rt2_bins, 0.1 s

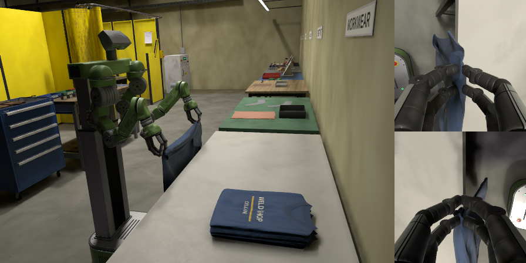R 428 -309 952, 38 0 -92, -92 2 -38, 0, tips 18 -3 147, 18 6 148, -18 10 146, -18 -6 147. L 442 298 952, 37 0 -93, 93 -2 37, 1, tips 17 8 146, 18 -9 145, -18 -8 147, -18 10 146. Base. Camera 993 -1580 1448, -27 92 -28, 96 27 -5

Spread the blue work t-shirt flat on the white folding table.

0 128 128 128 128 128 128 255 128 128 128 128 128 128 128 128 128 128 128 128 128 128 128 128 128 128 255 128 128 128 128 128 128 128 128 128 128 128 128 128 128 128
